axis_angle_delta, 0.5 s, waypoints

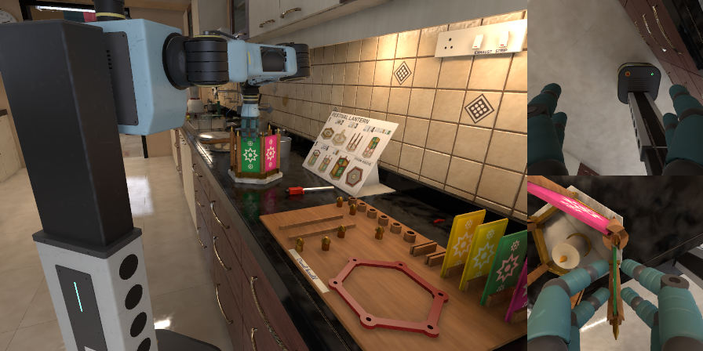R 523 -151 189, -2 0 -100, -99 -17 2, 11, tips 19 -14 131, 19 14 131, -19 14 131, -19 -14 131. L 378 251 359, 0 0 -100, 0 -100 0, 112, tips 19 66 131, 19 -66 131, -19 -66 131, -19 66 131. Base. Camera -524 -570 415, 89 31 -32, 33 -94 1

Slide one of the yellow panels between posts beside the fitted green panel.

right position: -3.3 -5.0 6.8; rotation: 0.02 -0.08 -1.00 10.6; gripper: 1.2; thumb: 0.0 0.0 0.1; index: 0.0 0.0 0.0; middle: 0.0 0.0 0.0; ring: 0.0 0.0 0.0
left position: 0.0 0.1 0.0
base: 0.0 0.0 0.0
